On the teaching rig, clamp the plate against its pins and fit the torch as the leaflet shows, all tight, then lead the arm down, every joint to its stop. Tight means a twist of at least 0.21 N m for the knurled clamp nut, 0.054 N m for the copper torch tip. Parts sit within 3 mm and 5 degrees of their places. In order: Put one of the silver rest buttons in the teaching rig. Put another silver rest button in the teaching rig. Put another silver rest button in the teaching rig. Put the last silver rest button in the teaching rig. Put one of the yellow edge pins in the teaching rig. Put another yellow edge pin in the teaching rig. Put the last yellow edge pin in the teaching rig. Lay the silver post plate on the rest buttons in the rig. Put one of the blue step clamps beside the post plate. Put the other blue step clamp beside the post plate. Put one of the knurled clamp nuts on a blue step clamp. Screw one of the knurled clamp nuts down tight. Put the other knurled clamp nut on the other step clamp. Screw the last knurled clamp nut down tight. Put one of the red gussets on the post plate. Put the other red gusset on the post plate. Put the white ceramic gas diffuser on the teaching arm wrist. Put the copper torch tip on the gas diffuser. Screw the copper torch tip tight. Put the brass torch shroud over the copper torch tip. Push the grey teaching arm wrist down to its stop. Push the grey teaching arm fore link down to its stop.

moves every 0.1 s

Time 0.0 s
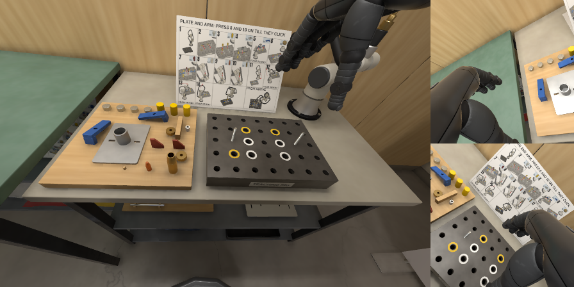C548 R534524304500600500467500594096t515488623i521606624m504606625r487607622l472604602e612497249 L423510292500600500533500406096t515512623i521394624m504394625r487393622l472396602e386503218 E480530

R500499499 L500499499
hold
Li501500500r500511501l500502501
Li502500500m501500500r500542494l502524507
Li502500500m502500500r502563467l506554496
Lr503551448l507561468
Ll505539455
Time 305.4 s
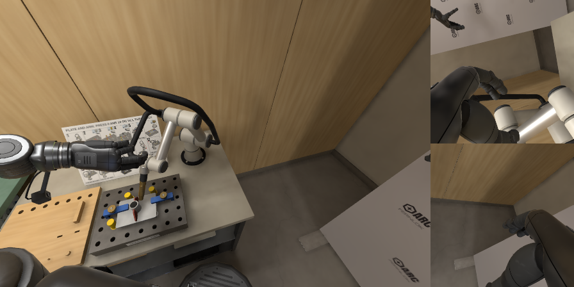C544 R617568291500600500537500593096t515488623i521606624m504606625r487607622l472604602e628537194 L435585324530551580407500536056t515489624i524417625m506418625r490460566l478461560e362544230 E512544

done
